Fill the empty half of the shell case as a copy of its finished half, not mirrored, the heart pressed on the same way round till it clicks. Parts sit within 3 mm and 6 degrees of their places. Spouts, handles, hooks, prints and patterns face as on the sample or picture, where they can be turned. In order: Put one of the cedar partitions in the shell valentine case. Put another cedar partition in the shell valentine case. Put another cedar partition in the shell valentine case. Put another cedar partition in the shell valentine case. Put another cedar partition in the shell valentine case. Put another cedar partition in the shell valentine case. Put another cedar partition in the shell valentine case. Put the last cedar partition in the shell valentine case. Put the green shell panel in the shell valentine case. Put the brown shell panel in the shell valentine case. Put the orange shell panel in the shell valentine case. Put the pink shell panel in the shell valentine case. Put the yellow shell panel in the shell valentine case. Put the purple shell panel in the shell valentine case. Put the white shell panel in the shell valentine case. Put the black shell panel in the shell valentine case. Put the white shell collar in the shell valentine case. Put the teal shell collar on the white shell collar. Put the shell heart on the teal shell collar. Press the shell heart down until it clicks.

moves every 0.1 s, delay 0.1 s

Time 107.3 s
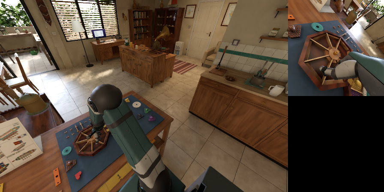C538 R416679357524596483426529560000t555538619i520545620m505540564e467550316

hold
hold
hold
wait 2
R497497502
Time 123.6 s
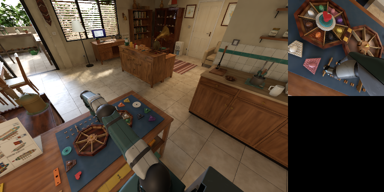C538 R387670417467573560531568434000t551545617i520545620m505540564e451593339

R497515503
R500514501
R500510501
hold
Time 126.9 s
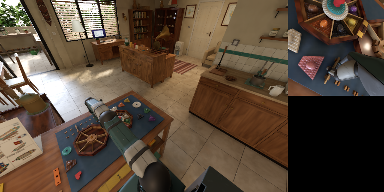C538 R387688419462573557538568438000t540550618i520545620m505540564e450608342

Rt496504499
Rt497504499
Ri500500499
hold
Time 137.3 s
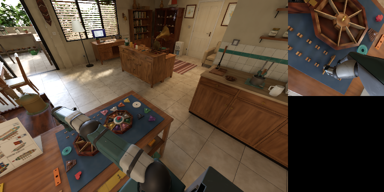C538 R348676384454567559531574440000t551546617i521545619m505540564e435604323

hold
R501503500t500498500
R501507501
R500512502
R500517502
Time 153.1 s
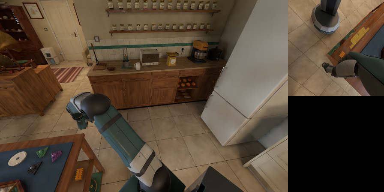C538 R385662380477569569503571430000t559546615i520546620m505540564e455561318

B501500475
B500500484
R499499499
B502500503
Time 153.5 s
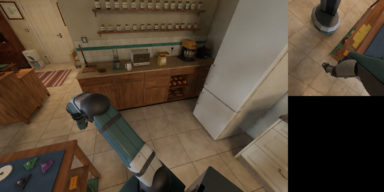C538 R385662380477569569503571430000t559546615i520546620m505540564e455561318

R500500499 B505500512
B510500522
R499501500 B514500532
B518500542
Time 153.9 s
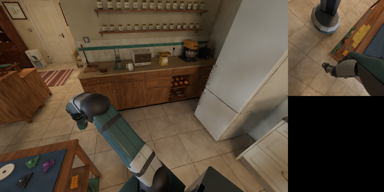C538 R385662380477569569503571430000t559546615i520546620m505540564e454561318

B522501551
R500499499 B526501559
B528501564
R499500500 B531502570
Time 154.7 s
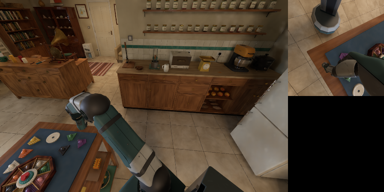C538 R384661380476569569503571430000t559546615i520546620m505540564e451561317

B538503586
B538503586
B537503584
B536503582
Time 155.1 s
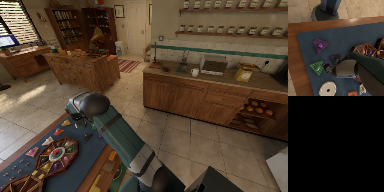C538 R384661379476569568503571430000t559546615i520546620m505540564e454561317

B535503578
B533503574
B530502567
R501500500 B527502560
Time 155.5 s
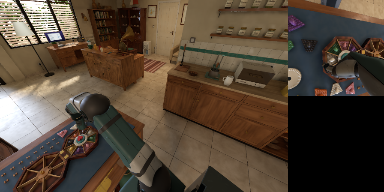C538 R384661379476569568504571430000t559546615i520546620m505540564e454561317

B524502553
B521502547
B517501537
B512501527
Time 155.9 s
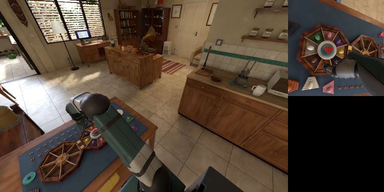C538 R385662380476569569504571430000t559546615i520546620m505540564e454561318

R501499501 B508501518
R501499501 B504501510
R501500501500501500500
hold
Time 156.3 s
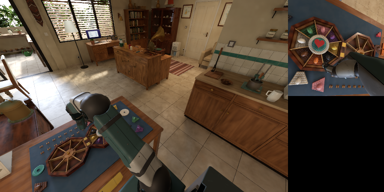C538 R385661380476569569504571430000t559546615i520546620m505540564e454561318

hold
hold
hold
hold
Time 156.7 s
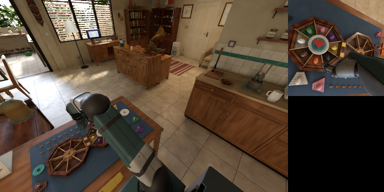C538 R385662380477569569503571430000t559546615i520546620m505540564e454561318

R504500502500501500500 B500500500
R510500505499502499500
R526500512498506498500
R541500519498509498500
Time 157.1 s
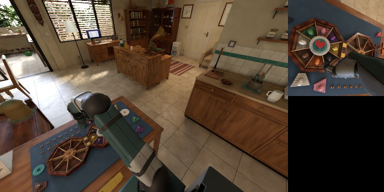C538 R387662381478569569502571429000t559546615i520546620m505540564e455560318

R555500525497512497500
R563500528496515496500
R566500530495516496500
R567500530495517496500
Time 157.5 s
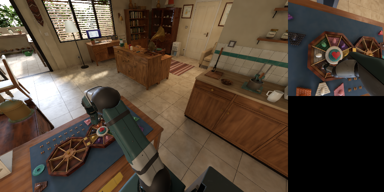C538 R407662390492573568493568427000t559546615i520546620m505540564e463557322

R566500531495517497500
R567500530495517497500
R567501530495517497500
R566500529495518497500
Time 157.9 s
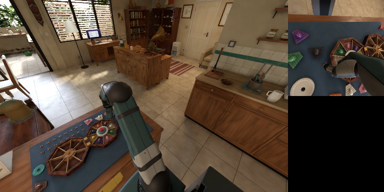C538 R439662403513577562477563426000t559546615i520546620m505540564e473555329

R564501528495517497500
R558502526496516498500
R544509520497512499500
R528517513498508499500
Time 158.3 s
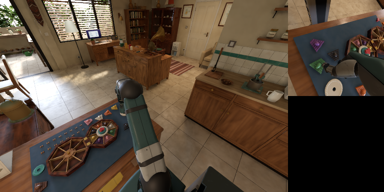C538 R465663414529580552462559429000t559546615i520546620m505540564e483558337

R513527506
R505532501499502500500
R500526499
R499516500500500500500
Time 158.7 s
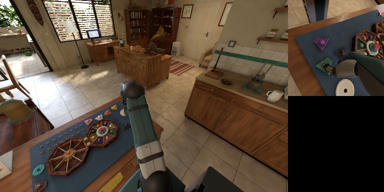C538 R471674416533581548459558430000t559546615i520546620m505540564e485563343

R499507500
hold
hold
hold
R501502499
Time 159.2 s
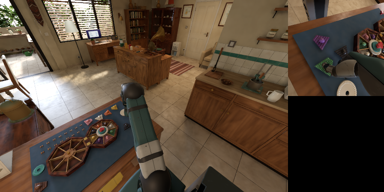C538 R470677416532581548459558430000t559546615i520546620m505540564e485566344

R502506498
R503512497
R503517497500501500500
R502518498
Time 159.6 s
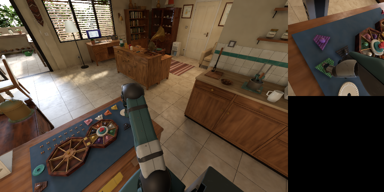C538 R471680415532581548459558430000t559546615i520546620m505540564e485566345

R501517500
R501515500
R500511500
R500508499
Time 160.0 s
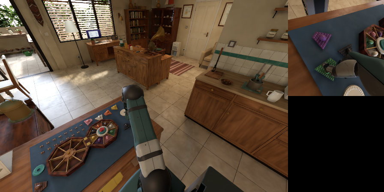C538 R472687415533581548458558430000t559546615i520546620m505540564e484570347

R501504499
R502502499
hold
R501500500i501501501
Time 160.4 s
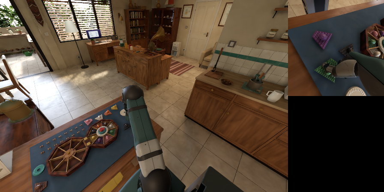C538 R472689414533581548458558430000t559546615i520545619m505540564e484571348

R501500500
Ri501502502
Ri501503502
Ri500504502
Rt501497501i500503501
hold
Ri500502501
Rt501498500
Rt501498500
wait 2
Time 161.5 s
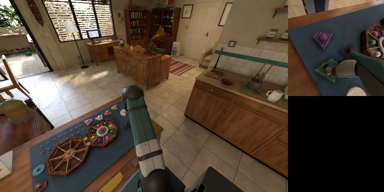C538 R472688414533581548458558430000t560542616i520545620m505540564e484571348

Rt494503502i500503501
hold
Rt494503501i500502500
Rt494500502
Rt494498502i500502501
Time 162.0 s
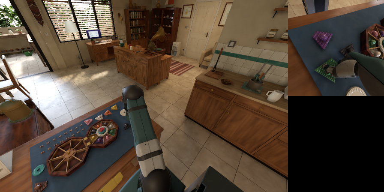C538 R472688414533581548458558430000t555544617i520545619m505540564e484571348

hold
Rt494497503i500501501
Rt494498502
Ri500500501
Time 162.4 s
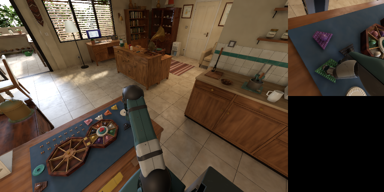C538 R472688414533581548458558430000t552543618i520545619m505540564e484571348

hold
hold
R500499500
R500498500
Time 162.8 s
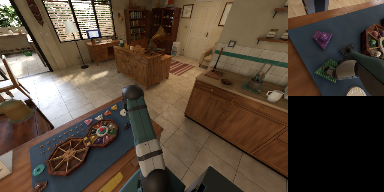C538 R472688414533581548458558430000t551541619i520544620m505540564e484571348

R500496500
R500493500
R500488500
R500485500
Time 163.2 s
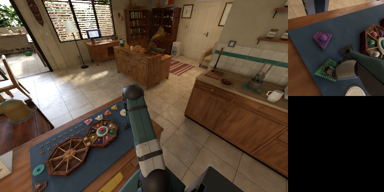C538 R472687414533581548458558430000t551540619i520546621m505540564e485570347

R500485500
R500488500
R500493499
hold
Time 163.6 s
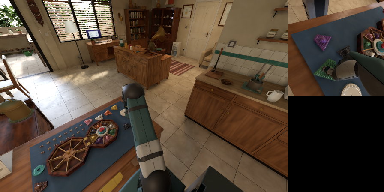C538 R472681414533581548458558430000t550540619i520546621m505540564e485567345

R500500500
hold
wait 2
R500496500
R500491500
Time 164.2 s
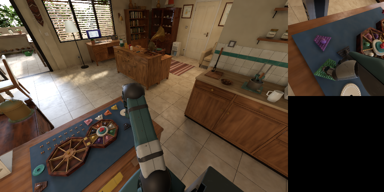C538 R472681414533581548458558430000t550540619i520546621m505540564e485566345

R499481499
R498472497500502500500
R490469491501505500500
R481473482501510500500
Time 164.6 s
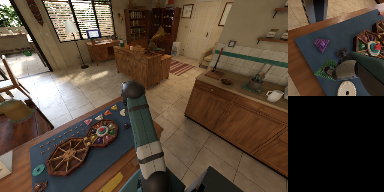C538 R472672413534581548457559431000t550540619i520546621m505540564e486562342

R468483470501516500500
R458493460502521500500
R451499454502523501500
R449500453502524501500
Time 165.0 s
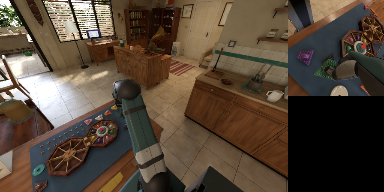C538 R458666400544580541442560445000t550540619i520546621m505540564e482555334

R448500452502525501500
R448501451502525502500
R447501451501524502500
R446501452501524503500
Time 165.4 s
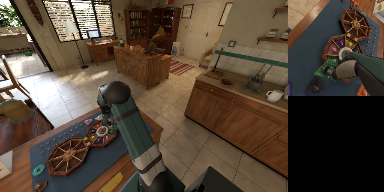C538 R437666380554580526426560470000t550540619i520546621m505540564e473552325

R445501453501525503500
R445501452500525503500
R445501452500525503500
R444501452500525504500
